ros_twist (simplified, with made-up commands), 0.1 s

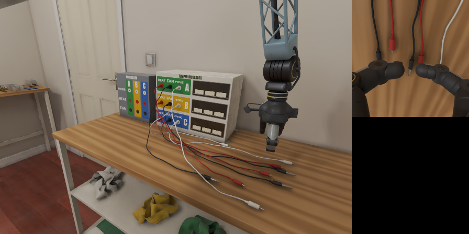R 706 -331 916, -1 -7 -100, 100 8 -1, 16, tips 0 -21 157, 30 125 157, 0 18 160, -30 125 157. Camera 39 -326 1222, 81 49 -33, 53 -85 3

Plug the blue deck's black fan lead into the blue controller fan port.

twist: {linear: {x: 0.028, y: -0.119, z: -0.095}, angular: {x: 0.00, y: 0.00, z: 0.00}}
gripper: {position: 0.016}
thumb: {thumb_x: 0.000, thumb_y: 0.000, thumb_z: 0.000}
index: {index_x: 0.000, index_y: 0.000, index_z: 0.000}
middle: {middle_x: 0.000, middle_y: 0.000, middle_z: 0.000}
ring: {ring_x: 0.000, ring_y: 0.000, ring_z: 0.000}
